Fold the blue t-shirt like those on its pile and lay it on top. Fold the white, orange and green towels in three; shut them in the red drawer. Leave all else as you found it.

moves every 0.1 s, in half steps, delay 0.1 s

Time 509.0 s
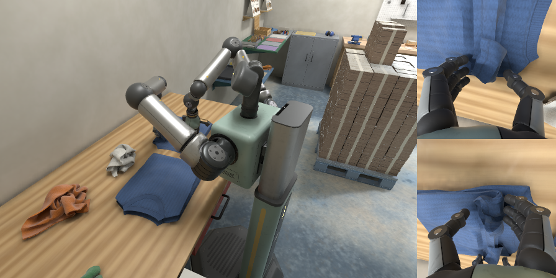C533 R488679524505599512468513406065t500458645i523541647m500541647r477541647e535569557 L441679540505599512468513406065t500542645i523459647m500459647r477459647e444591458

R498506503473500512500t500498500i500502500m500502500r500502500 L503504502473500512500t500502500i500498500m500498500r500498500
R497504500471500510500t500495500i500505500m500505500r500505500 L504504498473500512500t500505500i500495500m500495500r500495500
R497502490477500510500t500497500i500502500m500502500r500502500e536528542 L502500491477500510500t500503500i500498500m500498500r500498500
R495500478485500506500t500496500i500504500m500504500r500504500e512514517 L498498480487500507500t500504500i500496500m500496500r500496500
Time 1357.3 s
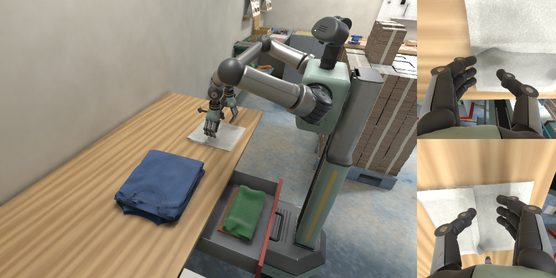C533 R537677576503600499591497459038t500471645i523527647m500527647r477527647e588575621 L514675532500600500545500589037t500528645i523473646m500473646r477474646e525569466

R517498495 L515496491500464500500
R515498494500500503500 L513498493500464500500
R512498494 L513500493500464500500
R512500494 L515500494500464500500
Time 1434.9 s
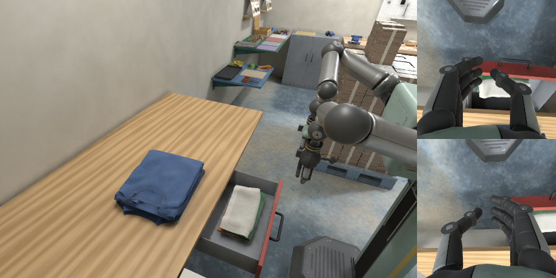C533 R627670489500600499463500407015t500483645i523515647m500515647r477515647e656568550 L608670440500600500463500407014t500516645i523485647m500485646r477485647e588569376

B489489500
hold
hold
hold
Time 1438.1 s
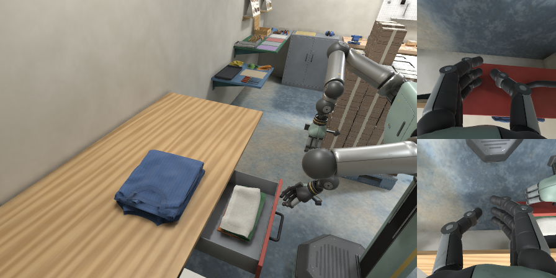C533 R634670492500600500463500407015t500483645i523515647m500515647r477515647e663568552 L600718449444580523462500407014t500516645i523485647m500485647r477485647e591615394

L491500505e500502484
L489500507502500501500e500502484
L484498508e501500483
L478498508500500503500
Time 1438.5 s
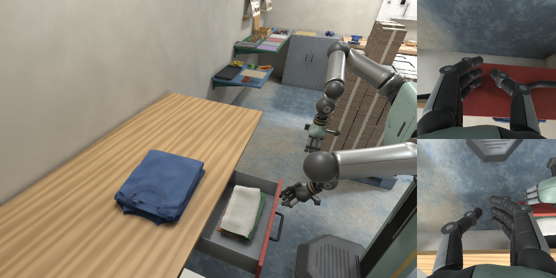C533 R634670491500600500464500407015t500483645i523515647m500515647r477515647e663568552 L599718450444580523462500408014t500516645i523485647m500485646r477486646e591616392

L474498510502498504500
L468498515502498504500r500498502e499496492
L458500518502498507500e497500485
L454500519r500497502e497496490
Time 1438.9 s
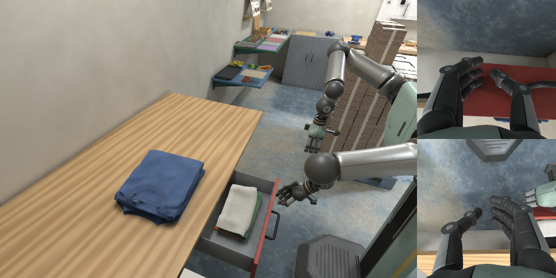C533 R634670492500600500463500407015t500483645i523515647m500515647r477515647e663568552 L594719452443578524462500408014t500516645i523485647m500485647r477487645e591616390

L454500519503498505500r500496502e499494492
L454500519503500505500e503498487
L452498518502498507500r500494503
L454498519502498507500
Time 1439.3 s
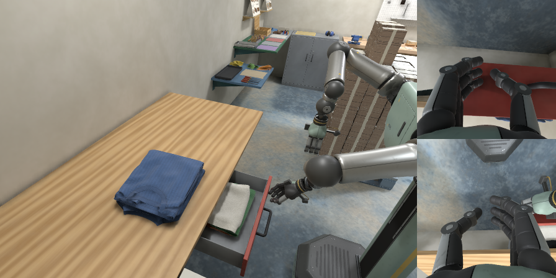C533 R634670491500600500463500407015t500483645i523515647m500515647r477515647e663568552 L586719456440576525462500408014t500516645i523485647m500485647r477487645e591616387

L454500522503500505500r500494503e499494502
L453500521503500505500e499500492
L454500519503498505500r500492503e500500503
L454500519503498505500e500496513
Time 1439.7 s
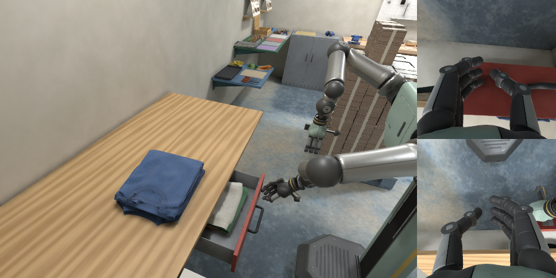C533 R634670491500600500463500407015t500483645i523515647m500515647r477515647e663568552 L578719459437573526462500408014t500516645i523485647m500485647r477488646e591615386

L453500521503498505500r500491503e501502506
L453500521502500507500r500491504e501510496
L453500521r500490504e500506503
L455500521502498504500
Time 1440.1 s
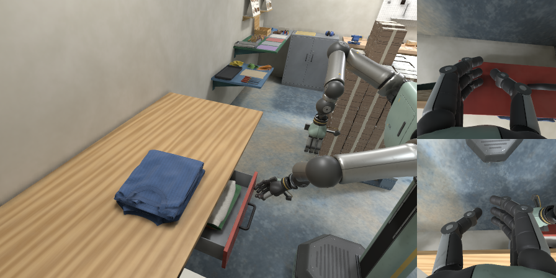C533 R634670491500600500463500407015t500483645i523515647m500515647r477515647e663568552 L569720463434570527462500408014t500516645i523485647m500485647r477488646e591616387

L455500521503498505500r500489504e501506508
L454500522503500505500e505516504
L453500521503500505500r500488504
L455500521502500504500r500487505
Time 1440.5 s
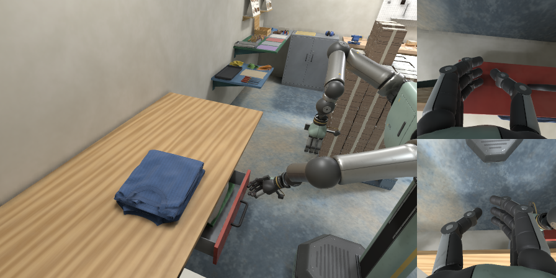C533 R634670491500600500463500407015t500483645i523515647m500515647r477515647e663568552 L561720466431567528462500407014t500516645i523485647m500485646r477488646e591618388

L455500521502500504500r500487505
L454500522502498504500r500486505
L457500522502500504500
L462500518502500504500r500485504e504514511
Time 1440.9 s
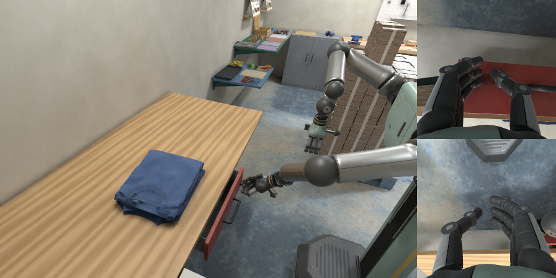C533 R634670491500600500463500407015t500483645i523515647m500515647r477515647e663568552 L552720470429564529462500407014t500516645i523485647m500485647r477487646e592619390

L468498518r500485504e505518504
L470498515500500503500
L472498516r500485504
L482496513502500501500
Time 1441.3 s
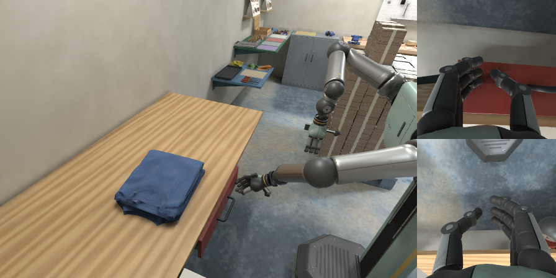C533 R634670491500600500463500407015t500483645i523515647m500515647r477515647e663568552 L546720472427562530462500407014t500516645i523485647m500485646r477485646e592621391

hold
hold
L488496508r500486504
L484496510
L483496512
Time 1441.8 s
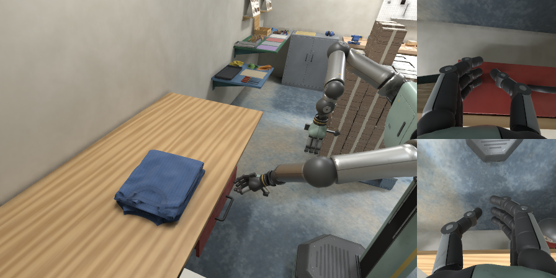C533 R634670491500600500463500407015t500483645i523515647m500515647r477515647e663568552 L545720473427562530462500408014t500516645i523485647m500485646r477485647e592621392

L482496513502500501500
L480496512
L480496512
L483496512
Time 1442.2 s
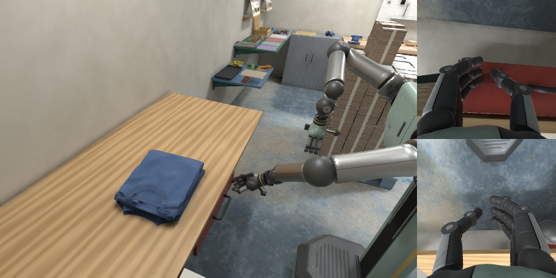C533 R634670491500600500463500407015t500483645i523515647m500515647r477515647e663568552 L542720474427561530462500408014t500516645i523485647m500485647r477485647e593621393

L483496512
L480496512500498503500
L474496513
hold
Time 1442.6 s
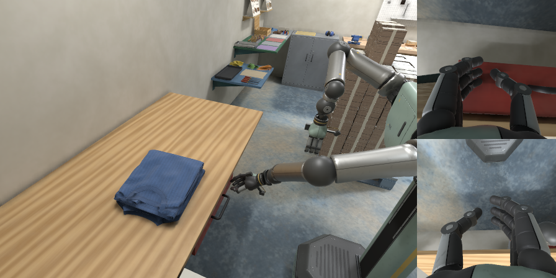C533 R634670491500600500463500407015t500483645i523515647m500515647r477515647e663568552 L541721475426560531462500408014t500516645i523485647m500485646r477486646e593622394

Lr500484506
Lr500483506
Lr500482507
Rt500499500i500502500m500502500r500502500 L478492508t500503500i500498500m500498500r500480507
Rt500498500i500503500 L490492503500498497500r500478507
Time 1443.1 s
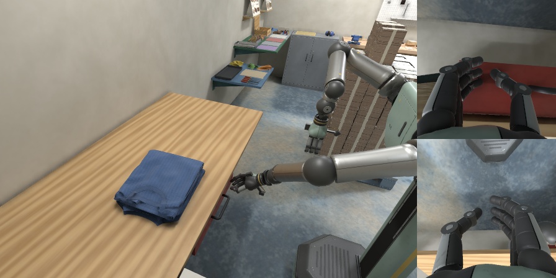C533 R634670491500600500463500407015t500483645i523515647m500515647r477515647e663568552 L541721475426560531461500408014t500516645i523485647m500485647r477487645e593622395

Rt500499500i500502500 L502492497
Rt500496500i500504500m500504500r500504500 L517494495500498497500t500504500i500496500m500496500r500475505e498494496
Rt500499500i500501500m500502500r500501500 L527494491498498496500t500501500i500499500m500498500r500481503
Rt500495500i500504500m500504500r500504500 L536494487t500504500i500496500m500496500r500497498
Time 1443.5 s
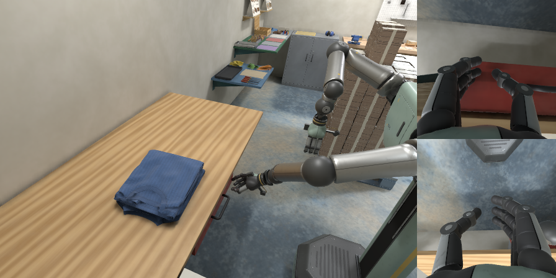C533 R633671492500600500463500407020t500481645i523518647m500518647r477518647e663568552 L543720474427561530462500408020t500520645i523482647m500482647r477466651e592621393

Rt500499500i500501500m500501500r500501500 L538494484498500496500t500502500i500499500m500499500r500513496
Rt500495500i500505500m500504500r500504500 L535494485498500496500t500505500i500495500m500496500r500512496
Rt500499500i500501500m500501500r500501500 L532496485498500496500t500502500i500498500m500498500r500510497
Rt500496500i500504500m500504500r500504500 L534496486498500496500t500505500i500495500m500495500r500501498
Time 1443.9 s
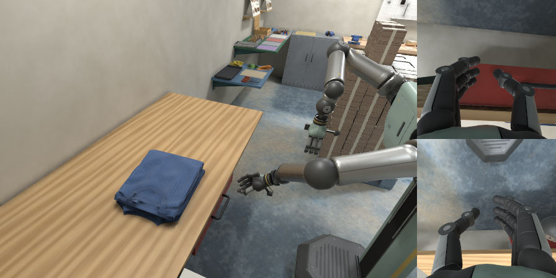C533 R634670492500600500463500407026t500477645i523521647m500521647r477521647e663568553 L550719471429564529462500407026t500523645i523479647m500479647r477474648e592621389

Rt500499500i500501500m500501500r500501500 L533494488498500493500t500502500i500498500m500498500r500501499e499496489
Rt500496500i500504500m500504500r500504500 L532492485498500493500t500505500i500495500m500495500r500497500
Rt500499500i500501500m500501500r500501500 L532490485498500493500t500502500i500499500m500499500r500499500
Rt500496500i500504500m500504500r500504500 L534490486498500493500t500505500i500496500m500496500r500496500
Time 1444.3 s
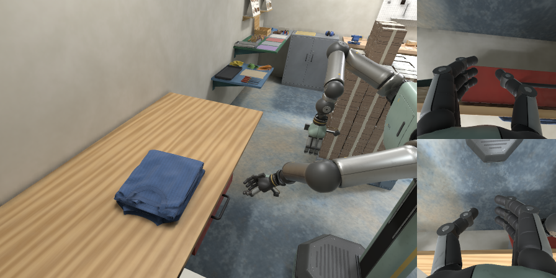C533 R634670492500600500463500407031t500475645i523524647m500524647r477524647e663568552 L558718468432568528462500407034t500527645i523475647m500475647r477475646e592620386

Rt500499500i500501500m500501500r500501500 L531488487497500495500t500501500i500499500m500499500r500498500
Rt500496500i500504500m500504500r500504500 L531488487495500493500t500504500i500495500m500495500r500495500
Rt500499500i500501500m500501500r500501500 L531488487496500492500t500501500i500498500m500498500r500499500
Rt500496500i500504500m500504500r500504500 L533486488498500493500t500505500i500496500m500495500r500496500
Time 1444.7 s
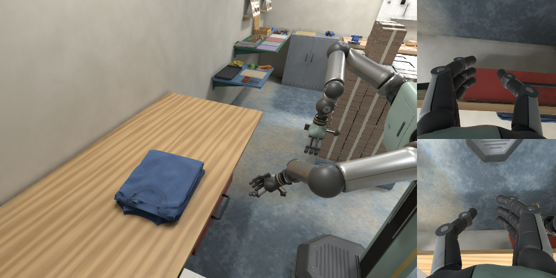C533 R634670492500600500463500407037t500472645i523527647m500527647r477526647e663568552 L565716465436572526462500408040t500529645i523472647m500472647r477471646e592620381

Rt500499500i500501500m500501500r500501500 L531486487497500495500t500502500i500499500m500499500r500499500
Rt500496500i500504500m500504500r500504500 L530486485497498495500t500505500i500496500m500496500r500496500e501502493
Rt500499500i500501500m500501500r500501500 L531484487498498493500t500501500i500499500m500499500r500499500e501498496
Rt500496500i500504500m500504500r500504500 L530482488498500493500t500504500i500496500m500496500r500496500
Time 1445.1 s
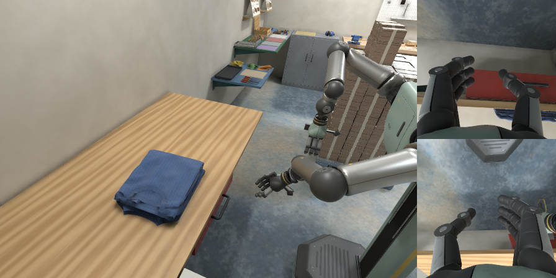C533 R634670491500600500463500407042t500470645i523529647m500529647r477529647e663568552 L571713462439575525462500407047t500533645i523469647m500469647r477469646e593621378

Rt500499500i500501500m500501500r500501500 L530482488496500492500t500501500i500499500m500499500r500499500
Rt500496500i500504500m500504500r500504500 L530482488495500491500t500505500i500495500m500496500r500495500
Rt500499500i500501500m500501500r500501500 L530480488495500491500t500502500i500499500m500499500r500499500
Rt500495500i500504500m500504500r500504500 L527480488495500491500t500505500i500496500m500496500r500496500
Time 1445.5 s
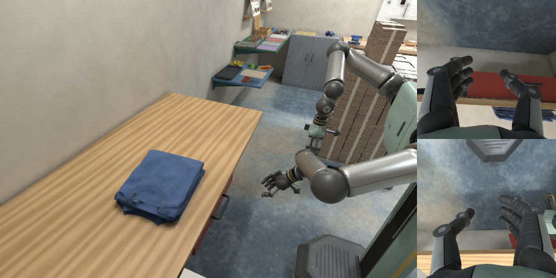C533 R634670491500600500463500407047t500467645i523532647m500532647r477532647e663568552 L578710459444580523462500407052t500535645i523466647m500466647r477466646e593621376

Rt500499500i500501500m500501500r500501500 L527478491496500489500t500501500i500499500m500499500r500499500
Rt500495500i500504500m500504500r500504500 L526474490496500489500t500504500i500495500m500495500r500495500
Rt500499500i500501500m500501500r500501500 L524474489495500491500t500501500i500498500m500498500r500498500
Rt500495500i500504500m500504500r500504500 L523472490495500491500t500505500i500495500m500495500r500495500
